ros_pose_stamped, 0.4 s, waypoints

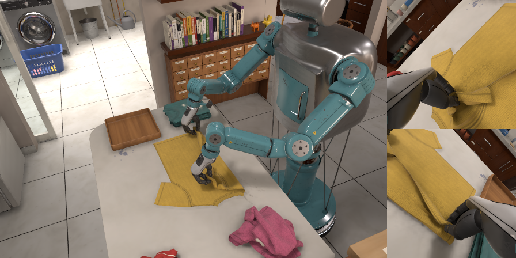R 531 -145 34, -38 0 -93, 93 1 -38, 0, tips 15 42 123, 19 57 125, 5 57 124. L 602 156 38, -33 0 -94, -94 0 33, 0, tips 14 -37 126, 21 -51 126, 3 -48 124. Base. Camera 881 906 899, -24 -75 -61, -93 35 -7
right_pose: {position: {x: 0.5314, y: -0.1451, z: 0.0340}, orientation: {x: -0.692, y: -0.696, z: 0.136, w: 0.134}}
right_gripper: {position: 0.0000}
right_thumb: {thumb_x: 0.0153, thumb_y: 0.0421, thumb_z: 0.1227}
right_index: {index_x: 0.0192, index_y: 0.0567, index_z: 0.1247}
right_middle: {middle_x: 0.0047, middle_y: 0.0570, middle_z: 0.1236}
left_pose: {position: {x: 0.6019, y: 0.1556, z: 0.0377}, orientation: {x: 0.697, y: -0.697, z: -0.121, w: 0.119}}
left_gripper: {position: 0.0000}
left_thumb: {thumb_x: 0.0143, thumb_y: -0.0374, thumb_z: 0.1256}
left_index: {index_x: 0.0208, index_y: -0.0507, index_z: 0.1257}
left_middle: {middle_x: 0.0028, middle_y: -0.0478, middle_z: 0.1244}
base: {forward: 0.0000, left: 0.0000, turn_left: 0.000}

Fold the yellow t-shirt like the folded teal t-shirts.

right_pose: {position: {x: 0.5335, y: -0.1447, z: 0.0301}, orientation: {x: -0.691, y: -0.695, z: 0.139, w: 0.139}}
right_gripper: {position: 0.0001}
right_thumb: {thumb_x: 0.0188, thumb_y: 0.0661, thumb_z: 0.1108}
right_index: {index_x: 0.0196, index_y: 0.0393, index_z: 0.1167}
right_middle: {middle_x: 0.0049, middle_y: 0.0509, middle_z: 0.1208}
left_pose: {position: {x: 0.6060, y: 0.1561, z: 0.0318}, orientation: {x: 0.696, y: -0.696, z: -0.123, w: 0.123}}
left_thumb: {thumb_x: 0.0194, thumb_y: -0.0729, thumb_z: 0.1089}
left_index: {index_x: 0.0190, index_y: -0.0289, index_z: 0.1154}
left_middle: {middle_x: 0.0047, middle_y: -0.0398, middle_z: 0.1198}
